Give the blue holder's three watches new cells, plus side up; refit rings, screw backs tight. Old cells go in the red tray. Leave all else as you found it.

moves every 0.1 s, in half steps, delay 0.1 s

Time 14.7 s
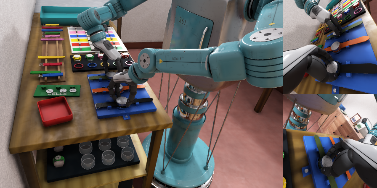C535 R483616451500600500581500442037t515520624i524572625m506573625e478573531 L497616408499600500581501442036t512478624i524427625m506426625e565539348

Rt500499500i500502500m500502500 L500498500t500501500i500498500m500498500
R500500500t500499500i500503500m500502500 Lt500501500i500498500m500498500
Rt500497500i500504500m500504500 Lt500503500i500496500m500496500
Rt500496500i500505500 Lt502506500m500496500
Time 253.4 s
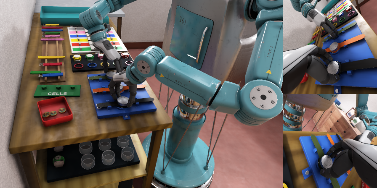C535 R483616451500600500579500439045t515516624i524576625m506577625e473565534 L497616408500600500579500439044t515483624i524423625m507424625e577573358

R500502500500490500500t500501500i499500500m500499500 L500500500500490500500t500499500i499500500m500501500
R500502500500528500500t500506499i499497499m500498499 L500502502500526500500t501495500i499501500m500501500
R500502502500566502500t501514497i499494499m500495498 L500504500500566500500t501488498i499505499m500505498
R500502502502594502500t502518496i499491499m500492498 L500502500500594498500t501482496i499508498m500508497
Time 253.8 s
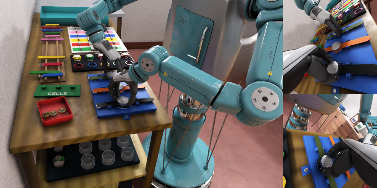C535 R483616451500600500578500438040t515520624i524574625m506574625e473565531 L497616408500600500578500438040t515481624i523426625m506426625e578574358

R500500500500608500500 L498500500500606500500
R502500498498610500500t502517496i499490498m500491498e545538556 L498500500500610500500t501483497i499509499m500509498
R502502500498610500500e556560538 L500500502500612500500
R500502500498610500500t502515497i499491498m500493498 L500500502500610500500t500485497m500508498
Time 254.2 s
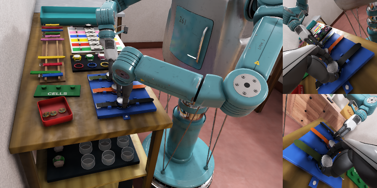C535 R483616451500600501514501401037t515521624i524573625m506573625e479568545 L497616408500600500514500401037t516479624i523426625m507427625e566568359

R498500500498590500500t501507499i500496500m500497499 L500500500500588500500t500493499i500503499m500503499
R498498500498560500500t500501500i500501500m500501500 L500500500500558500500t500500499i500499500m500499500
R500498498500520500500t500499500i500502500m500502500 L500500500500520500500t500501500i500498500m500498500
R500500498502486500500t500499500i499502500m500502500 L500498500500486500500t500501500i500498500m500498500
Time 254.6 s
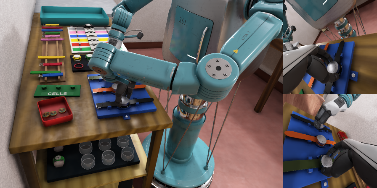C535 R483616451500600499460499408040t514520624i524574625m506574625e487578546 L497616408500600501461501408040t516481624i523426625m507427625e552564368

R500500500502446500500t500498500i500503500m500502500 L500500500498448500500t500501500i500498500m500498500
R500500500500414500500t500498500i500503500m500503500 L500500500498414500500t500502500i500497500m500497500
R500500500500396500500t500498500m500502500 L502500498500396500500i500499500
R500500500500390498500t501498500 L502500498502390500500t500502500e586516457
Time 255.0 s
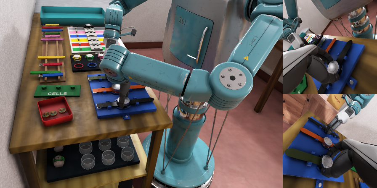C535 R483616451500600500503500400045t514517624i524578625m506577625e483573547 L497616408500600499504499400044t516483624i523423625m507423625e559567363

R498498500500390498500t501498500i500501500m500501500 L500500500500390500500i500499500m500499500
R498498500498390498500 L500500502502390500500t500502500m500499500e568530491
R500498500498402500500t500505500i500495500m500496500 L500500502502404502500t500495500i500505500m500505500e555544511
R502498498500428500500i500495500 L500498500502430502500i500505500m500505500
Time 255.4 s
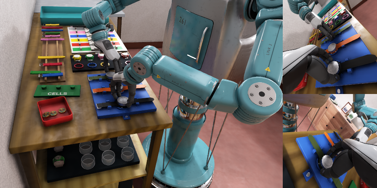C535 R482616451500600500573500431048t515516624i524578625m506578625e475567537 L497616409500600500573500432047t516484624i524422625m507422625e575571357

R502500500500466500500i500495500m500496500 L500500498500466500500t500499500i500505500m500505500
R500502500500506500500t500502500i500499500m500499500 L500502500500504500500t500497500i500500499m500500499
R498504500500544500500t500509498i499497499m500497499 L500502500500542500500t501490499i500503500m500503499
R500502500502580500500t501516497i499494499m500494498 L500502500500578500500t501482497i499506499m500505498
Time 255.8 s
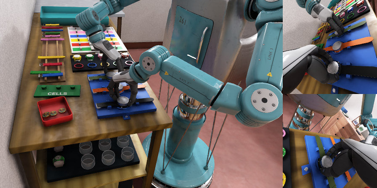C535 R483616451500600500582500443040t515519624i524574625m506574625e473567530 L497616408500600500582500443040t515482624i524426625m507426625e579575359

R500502502500602500500t502517496i499492498m500493498 L498502500500602500500t501482496i499507499m499506498
R500502500500608500500t502517496i499491498m500492498e531516569 L498502500500610500500t501482496i499510498m499509498
R500500500500610500500e546540548 L500500500500612500500
R500500500500612500500t502517497i499491499 L500500502500614498500
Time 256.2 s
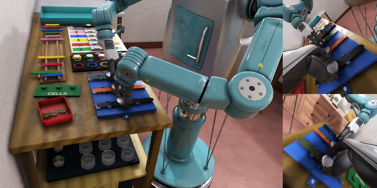C535 R483616451500600501525501403037t515522624i524573625m506573624e478568543 L497616408499600500525500403037t516479624i524427625m506427624e569569358

R500500500498606500500t501511498i499494499m500495499 L500500502500606500500t500489498i499506499m500506499
R500500500498578500500t500503500i500499500m500499500 L500500502500576500500t500497500i500501500m500501500
R500500498500542500500t500499500i500501500m500501500 L500500500498540500500t500501500i500499500m500499500
R498500498500502500500t500499500i500501500m500501500 L500500500498502500500t500501500i500498500m500498500
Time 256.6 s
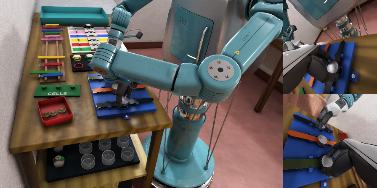C535 R483616451500600500463500407039t515520624i524574625m506574625e487578546 L497616408500600501463501407039t516480625i524426625m506427625e553565367

R500500500500466500500t500499500i500502500m500502500 L500500500498466500500t500501500i500498500m500498500
R500500502502426500500t500498500i500503500m500503500 L500500498500426500500t500502500i500497500m500497500
R500500500502400500500 L500500498500400500500t500503500i500497500
R498498500500390500500t500498500 L500500498500390500500i500498500
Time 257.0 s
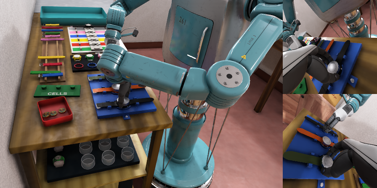C535 R483616451500600501495501400043t515518624i524576625m506577625e484575547 L497616408500600500495500400044t516482625i524423625m506424625e557567364

R498500500498388500500t500498500i500501500m500501500e466480453 L502500500502388500500m500499500
R500500498498388498500i500501500 L502500502502390500500m501499500
R500498498498394498500t501503500i500498500m500498500 L500500502502396500500t499496500i500503500m501502500
R500498498500418500500t501505500i500495500m500496500 L498498500502418500500t499494500i500505500m501505500
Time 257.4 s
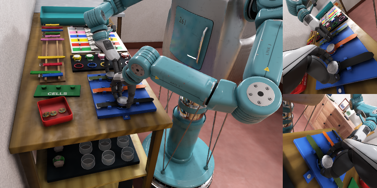C535 R483616451500600500568500427046t514516624i524578625m506578625e477569538 L497616408500600499568499426047t516484624i524422625m506422625e574571357

R500500500500450500500 L500498500502450500500
R502500500500492500500t500503500i500496500m500496500 L500500500500490500500t500499500i500499500m500499500
R500502500500528500500t500506499i499499500m500499500 L500504500500526500500t502492498i500502499m500501499
R500502502500566500500t501513498i499496499m500496499 L500504500500566500500t502485497i499506499m499505498
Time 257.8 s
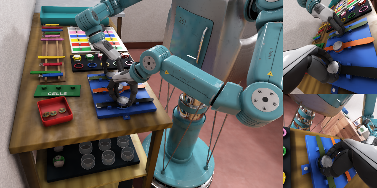C535 R483616451500600500584500446040t515519624i524573625m506574625e474569529 L497616408500600500584500446041t514481625i524425625m507425625e578574358

R500502502502594500500t502519496i499493499m500494498 L500502500500594500500t502482496i499508499m499507498
R500502500500608500500m500493498 L498500502500608500500t501484497
R500500500500610500500t501518496i499491498m500491498 L498500502500610500500t501483496i499509498m500508498
R500500500500610500500 L500500502500612500500
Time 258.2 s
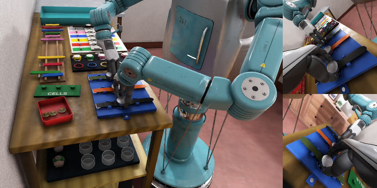C535 R483616451500600501533501406037t515522624i524573625m507574625e478570542 L497616408500600500533500406037t515478624i524426625m506426624e570569357

R500502500500608500500t501515497i499492499m499492498 L500500502500610500500t500485497i499508499m500507499
R500500500498590500500t501507499i500497500m500497499 L500498502500590500500t500493499i500503500m500503500
R498500500498560500500t501500500i500501500m500501500 L500498502500558500500t500501500i500499500m500499500
R498500498500520502500t501499500i500501500 L500500500498520500500i500499500
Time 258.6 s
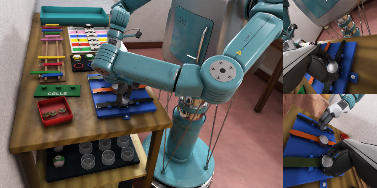C535 R483616451501600500466500406038t514521624i524573625m506575625e485576546 L497616408499600501466500406038t515479624i524426625m506427625e553565366

R500498500500486502500t501499500i500502500m500502500 L500500500498486500500t500501500i500498500m500498500
R500500500500446500500t501499500i500503500m500502500 L500500500498448500500t500501500i500498500m500497500
R500502500502414498500t500497500i500504500m500504500 L502500500500414500500t500503500i500496500m500496500
R498500500500396500500m500502500 L502500498500394500500i500497500m500498500
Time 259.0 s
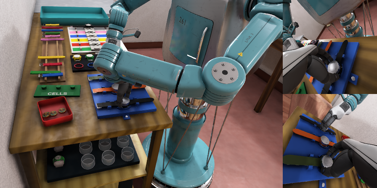C535 R483616451500600501494501400044t515518624i524577625m506577625e482572547 L497616409500600499494499400044t515482624i524423625m506423625e559567363

R498498500498390500500t500497500 L502500498502390500500i500499500e584514459
R498498500498390498500 L500500500502390500500t500502500
R500498498500390498500 L500500502502390500500m500499500e568530491
R500498498500402500500t500505500i499495500m500495500 L500500502502404500500t500495500i500505500m501504500e553544511
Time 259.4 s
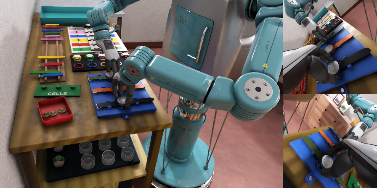C535 R483616451500600500566500425048t515516624i524578625m506579625e475567537 L497616408500600499567499425047t515484624i524422625m506422625e575571357

R500498498500430500500 L500498500502430500500t500495500
R500500500500460500500t500505500i500495500 L500500498500458500500t500495500i500505500
R500502500500482500500t500502500i500499500m500499500 L500500500500482500500t500499500i500499500m500499500
R500500500t500509498i500497499m500497499 Lt501493499i500502500m499502500
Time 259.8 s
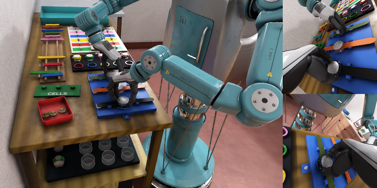C535 R483616451500600500588500452040t515519624i524574625m506574625e473566529 L497616408500600500588500453040t514481624i524426625m507426625e579575359

Rt501516497i499493499m500494498 Lt502485497i499506499m499505499
Rt501517496i499492499m500493498 Lt502482496i499508498m500507498
R500500500500502500500t501517496i499490498m500491498 L500502500500502500500m500506498
R500502500500516500500t501517496 L500502502500514500500t502482496i499509498m500508498
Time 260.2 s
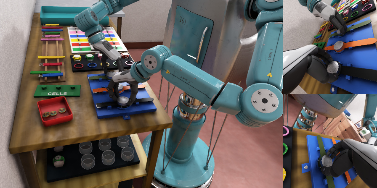C535 R483616451500600500588500453037t516522624i524574625m506574625e473566528 L497616408500600500588500453037t514479624i524427625m506427625e579576359

R500502500500534500500 L500502502500534500500
R500502502500564500500 L500502502500564500500i499509499
R500502500500592500500 L500502500500592500500
R500502500500606500500t501516497i499492499m500493498 L500502500500606500500
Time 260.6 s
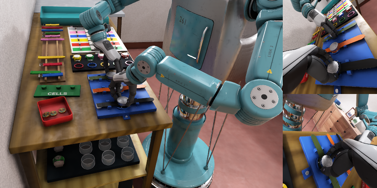C535 R483616451500600500568500426037t515521624i524573625m507573625e474567534 L497616408500600500568500427037t514479624i524427625m506428624e577573357

R500502500500608500500t501515497i499493499e539528560 L500502500500610500500
R500502500500610500500e549548539 L500502500500612500500t502484497m500506499
R500502500500610500500t501514497i499494499m499494499 L500502500500610500500t502485497i499508499
R498500500498592500500t501507499i499497500m500497500 L500500500498592500500t501493499i500504499m500503499
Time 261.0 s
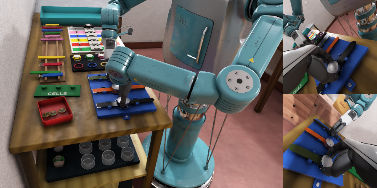C535 R483616451500600501496501400037t515521624i524573625m507573625e482572546 L497616408499600501496500400037t514479624i524427625m506428625e562567361

R498500500498564502500t501500500i500501500m501500500 L500500500498562500500t499500500i500501500m500500499
R498500500500526502500t500499500m500501500 L500500500498524500500t500501500i500499500m500499500
R500500500502490500500t500499500i500501500m500502500 L500500500500488500500t500501500i500498500m500499500
R502500500502450500500t500498500i500502500m500502500 L500500498500450500500t500502500i500498500m500498500
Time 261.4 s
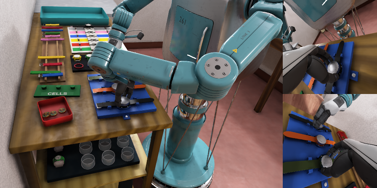C535 R483616451500600500462500408040t515519624i524574625m507574625e488579545 L497616409500600500462500408040t514481624i524425625m506426625e551564368

R502502500502416500500t500497500i500504500m500503500 L500500498500416500500t500503500i500497500m500497500
R500500500500396500500t500496500m500503500 L500500500500396500500t500503500i500497500m500497500
R498498500498390498500 L500500500500390500500
R498498500498390498500 L500500500500390500500m500498500
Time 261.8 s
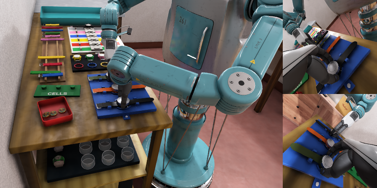C535 R483616451499600501521501402047t515516624i524578625m507578625e481571546 L497616408500600499522499402046t514484624i524422625m506423625e563568361

R498498498500390498500 L500500500502390500500t501501500
R500498498500400500500t500506500i499495500m500495500 L500500502502402500500t501495500i500505500m500504500e556540507
R500498498498426500500 L500498502502428502500
R500500500500462500500i500495500m500495500 L500500500500462502500i500505500
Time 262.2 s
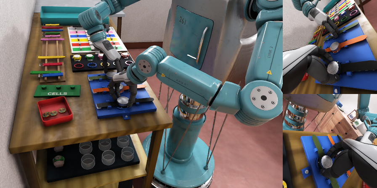C535 R483616451500600500584500445041t515518624i524575625m507575625e474567530 L497616408500600500584500445041t515482624i524425625m506425625e579576359

R500502502500502500500i500499500m499500500 L500500500500502500500t500499500i499500500m500499500
R500504502500540500500t500509499i500497500m500497499 L500502500500540498500t501493499i499502500m500501500
R500502502502578500500t501516497i499494499m500494498 L500502500500578498500t502486498i499506499m500505499
R500502500502604500500t502517496i499493498m500492497 L498502500500602500500t502482496i500509498m500508498
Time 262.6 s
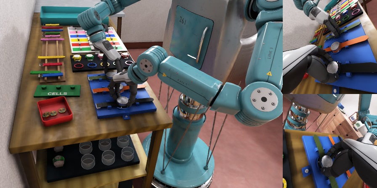C535 R483616451500600500575500434039t515520624i524573625m506574625e474568532 L497616408500600500575500434039t515480624i523426625m506426625e578575358

R500502500500612500500t502518496i499490498m500490497e533516571 L498500500500610500500t501484497
R502500500498610500500t502516497i499491499m500491498e548540551 L500500500500612500500t501483496i499510498m500509498
R500500500498612500500t502517496 L500500500500614500500t500483496
R500500500498606500500t502511498i499494499m500494499 L500500500500606500500t500489498i499506499m500505499
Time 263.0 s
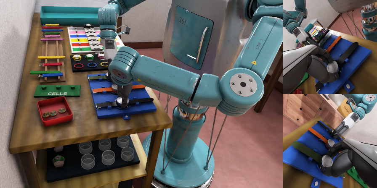C535 R483616451500600501506501400037t515521624i524573625m507573625e481571545 L497616408500600500506500400037t516479624i524427625m506427625e564569360

R498500500500578500500t500503499i500499499m500499499 L500500502500578500500t500497500i500501500m500501500
R498500498500542500500t500499500i500501500m500501500 L500498502500542500500t500501500i500499500m500499500
R498498498500504502500t500499500i500502500m500502500 L500498500500502500500t500501500i500498500m500498500
R500498500500466502500t500499500i500502500m500502500 L500500500498466500500t500501500i500498500m500497500
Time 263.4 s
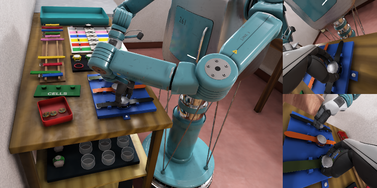C535 R483616451500600500462500407041t514519624i524574625m507575625e488580545 L497616409500600501462500407040t516481624i524426625m506426625e552565368

R500500500502426500500t500498500i500503500m500503500 L500502498498426500500t500502500i500497500m500497500
R500502500502398498500t500497500i500503500 L500502498500398500500t500503500i500497500
R498500500500386498500 L500500498502386500500
R498498500498386500500e464478451 L500498500502384500500m500499500
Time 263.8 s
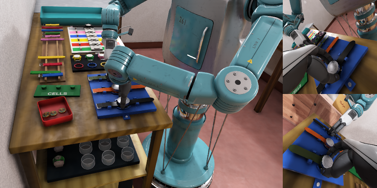C535 R483616451500600501515501401046t514517624i524577625m507578625e482572546 L497616408500600499516499401045t515483624i524423625m506423625e562568362

R500498500498388498500t501499500i499501500m500501500 L500500500500386500500t500501500i500499500m500499500
R502498498500394498500t501504500i499496500m500497500 L500500502502396500500t500496500i500503500m500503500
R500498498500420500500t501506500i500495500m500495500 L500498502502422502500t500495500i500505500m500505500
R500500500500454500500t500505500i500495500 L500498500502454502500t500495500
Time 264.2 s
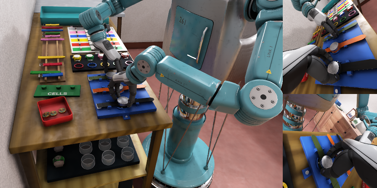C535 R483616451500600500580500440044t515517624i524576625m507577625e475569533 L497616408500600500580500440044t515483624i524423625m506424625e577573357

R500502500500496500500t500501500i500500499m500501500 L500500500500494500500t500499500i499500500m500499500
R500502500500532500500t500507499i499497499m500498499 L500504500500532498500t501493499i499501500m500501500
R500502502500568500500t501514497i499494499m499495498 L500504500500570498500t502486497i499505499m500504498
R500502502500596500500t502518496i499492499m499493498 L500502500500596500500t502482496i500508499m500507498
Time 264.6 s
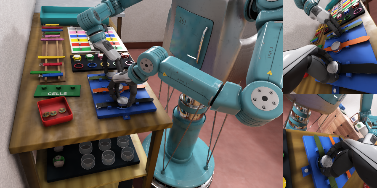C535 R483616451500600500577500436039t515520624i524574625m507574625e475569531 L497616408500600500577500436039t515480624i523425625m506426625e578574358

R500502500500608500500 L500500500500606500500t501484497m500507498
R500500500500610500500t502517497i499490499m500492499 L500498502500610500500t500483496i499510498m500509498
R500500500500610500500 L500498502500612500500
R500500500498608500500t501514498i499491499m500493499 L498500502502610500500t500486497i499508498m500507498
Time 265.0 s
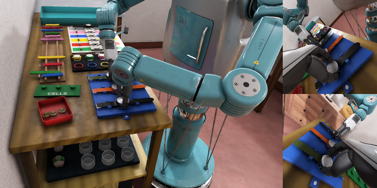C535 R483616451500600501502501400037t515521624i524574625m506573625e482572546 L497616408500600500502500400036t515478624i524426625m506427625e561567362

R500500500498586500500t500506499i500497499m500498499 L498498502500586500500t500494499i500503500m500503499
R498500500498556500500t500500499i500501500m500501500 L500498500500554500500t501500500i500499500m500499500
R498500498500518500500t500500499i500502500m500502500 L500498500500516500500t500501500i500498500m500498500
R500500498502482500500t501499500i500502500m500502500 L500500500498482500500t500501500i500498500m500498500
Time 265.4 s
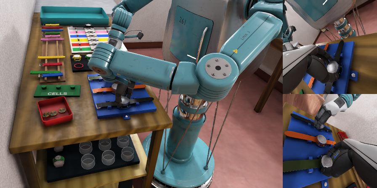C535 R483616451501600499460500408040t514519624i524574625m506574625e487578546 L497616408500600501461501408039t516480624i524425625m506426625e551564368

R500500500502442500500t501499500i500503500m500503500 L500500500498444500500t499502500i500498500m500497500
R500500500500412500500t501498500i500503500 L502500500500412500500t500503500i500497500m500497500
R500500500500396500500i500502500 L502500498500394500500m500498500
R498500500500390500500t500497500 L500500498500390500500t500501500
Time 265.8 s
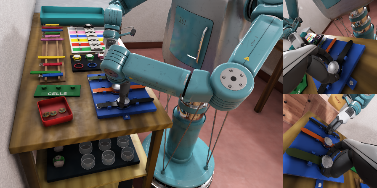C535 R483616451500600501515501401045t515517624i524578625m506578625e480570545 L497616408500600499515499401046t516483624i524422625m506422625e564568361

R498498500498388498500m500501500 L500500500500390500500t500502500
R500498500498388498500 L502500502502390500500m500499500e570530491
R500498498498404500500t500505500i500495500m500495500 L500500502502406502500t499495500i500505500m500504500
R500498498500434500500m500495500 L498498500502432502500t500495500
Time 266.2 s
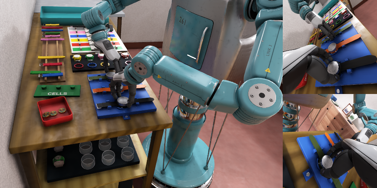C535 R483616451500600500574500433048t515516624i524578625m506578625e475567536 L497616409500600500574500433047t516484624i524422625m506422625e575572357

Ri500495500m500495500 L498500498500470500500i500505500
R500502502500508500500t500500501i500499500m501500500 L500502500500508500500t501499500i500499500m500499500
R500502502500548500500t500507499i500497499m500498499 L500502502500548500500t501493499i499502500m500501500e483486494
R500502502500586500500t501515497i499494499m500495498 L500502500500586500500t501486498i499505499m500505499
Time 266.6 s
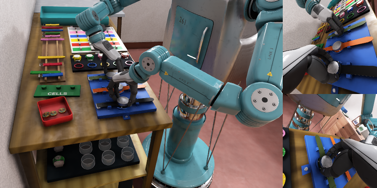C535 R483616451500600500582500443041t515518624i524574625m507574625e473567530 L497616408500600500582500443041t515482624i524425625m506425625e579575358

R500502500500608500500t502518496i499493499m499492498 L500502500500606500500t501482496i499508498m500507498
R500500500500612500500i499493499e536518565 L500500500500612500500m500507498
R502500500500610500500t502517496i499490498m500491498e549540545 L500500500500612500500t501483496i499509499m500509498
R500500500500610500500 L498500502500612500500
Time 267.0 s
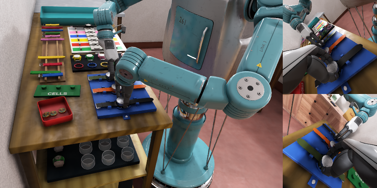C535 R483616451500600501521501402037t515521624i524573625m506573625e479569544 L497616408500600500522500402037t516478624i524426625m506426625e568569359

R500500500498600500500t501510498i499494499m500494499 L500498502500600500500t500490498i500506499m500505499
R498500500498572500500t500502500i500499500m500499500 L500498502500570500500t500498500i500501500m500501500
R498500500500542500500t500499500i500501500m500501500 L500500502498540500500t500499500i500499500m500499500
Rt500499500i500502500m500502500 L500500500498518500500t499500500i500498500m500498500
